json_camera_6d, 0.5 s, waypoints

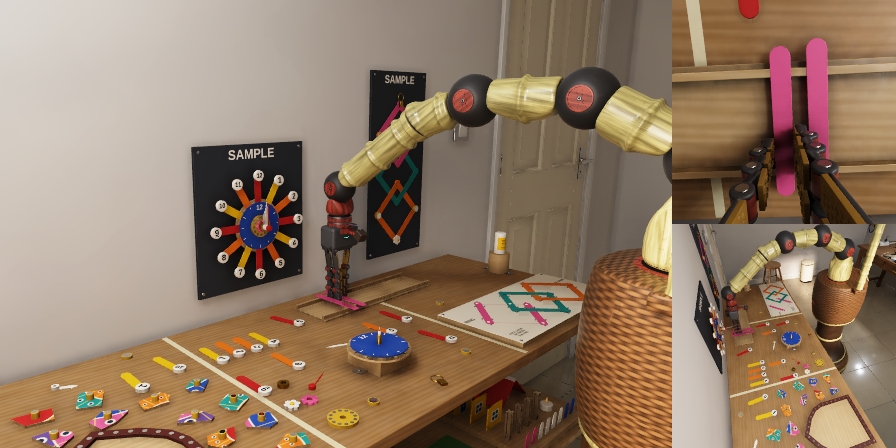R 8 176 1531, -1 98 22, -72 15 -68, 18. Base. Camera 527, 1 -98 -21
{"arm": {"position": [0.008, 0.176, 1.531], "rotation": [0.694, 0.161, -0.701, -0.720, 0.147, -0.679], "gripper": 0.018}, "base": [0.000, 0.000, 0.000]}

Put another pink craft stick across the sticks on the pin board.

{"arm": {"position": [0.069, 0.151, 1.520], "rotation": [0.776, 0.144, -0.614, -0.631, 0.164, -0.758], "gripper": 0.016}, "base": [0.000, 0.000, 0.000]}
